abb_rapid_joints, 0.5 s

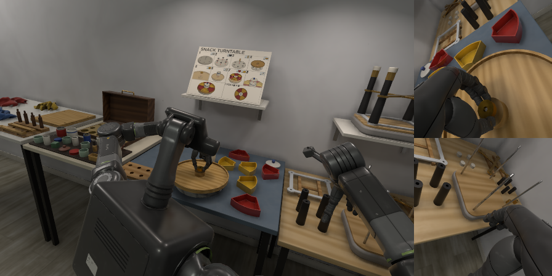R joints 145 65 -89 112 -99 101 -115, 519 -328 195, 0 0 -100, 92 -39 0, 96, tips 15 -12 123, 21 106 124, 4 106 125, -13 107 122, -28 104 102. L joints 133 65 -98 105 112 -64 -16, 542 242 88, 0 0 -100, -57 82 0, 22, tips 15 -27 124, 23 -64 125, 7 -64 125, -10 -42 57, -22 -42 51. Torso joints 80. Base. Camera -129 -358 594, 71 61 -37, 67 -74 8
T_ROB_R: MoveAbsJ [144.8,64.6,-88.6,112.1,-99.2,101.0,-114.7], vmax, fine, tool0;
T_ROB_R: g_MoveTo 96.0;
T_ROB_R: Set_thumb [15.0,-12.0,123.1];
T_ROB_R: Set_index [21.1,105.6,124.2];
T_ROB_R: Set_middle [4.0,106.3,125.3];
T_ROB_R: Set_ring [-12.5,106.7,121.6];
T_ROB_R: Set_little [-28.1,104.4,102.2];
T_ROB_L: MoveAbsJ [133.4,65.2,-98.4,104.9,112.4,-63.9,-16.4], vmax, fine, tool0;
T_ROB_L: g_MoveTo 22.3;
T_ROB_L: Set_thumb [15.3,-26.6,124.3];
T_ROB_L: Set_index [23.5,-64.2,125.0];
T_ROB_L: Set_middle [6.7,-63.7,124.7];
T_ROB_L: Set_ring [-10.2,-41.6,56.7];
T_ROB_L: Set_little [-21.6,-41.5,50.8];
Set_torso [80.2];
Set_base [0.0,0.0,0.0];

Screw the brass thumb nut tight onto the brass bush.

T_ROB_R: MoveAbsJ [145.0,64.7,-88.6,112.2,-99.1,101.1,-114.7], vmax, fine, tool0;
T_ROB_R: Set_thumb [14.9,-12.0,123.1];
T_ROB_L: MoveAbsJ [123.0,49.0,-89.3,78.2,133.7,-97.5,-80.9], vmax, fine, tool0;
T_ROB_L: g_MoveTo 7.4;
T_ROB_L: Set_thumb [19.0,-59.5,111.3];
T_ROB_L: Set_index [21.2,-48.1,119.4];
T_ROB_L: Set_middle [5.6,-50.2,118.7];
T_ROB_L: Set_ring [-10.1,-42.5,55.8];
T_ROB_L: Set_little [-21.0,-40.9,51.0];
Set_base [0.0,0.1,0.0];
